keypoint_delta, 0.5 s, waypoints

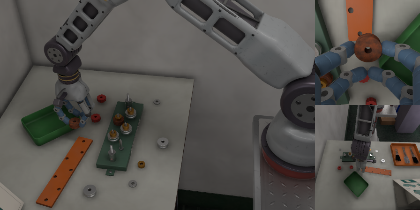R -255 882 929, 1 100 -1, -96 1 28, 29, tips 19 -21 147, 18 24 147, -18 7 142, -18 -9 142. Base. Camera 972, -1 67 74, 100 2 0

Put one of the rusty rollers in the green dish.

R415525539482501528514499472t500511497i500484495m500500500r500500500 B500500500
